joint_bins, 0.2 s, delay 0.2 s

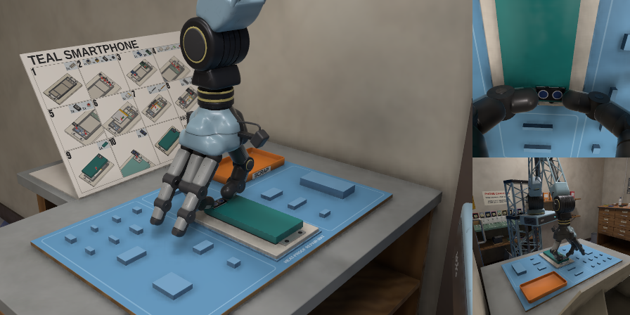R joints 41 34 9 116 -10 30 -94, 544 -327 901, 0 0 -100, 36 93 0, 24, tips 0 -26 158, 30 117 164, 0 22 160, -30 110 168. Torso joints 527. Camera 226 430 1308, 33 -87 -37, -94 -35 0

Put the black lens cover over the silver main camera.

131 128 130 128 130 128 125 35 128 127 129 128 128 128 128 130 129 128 128 127 128
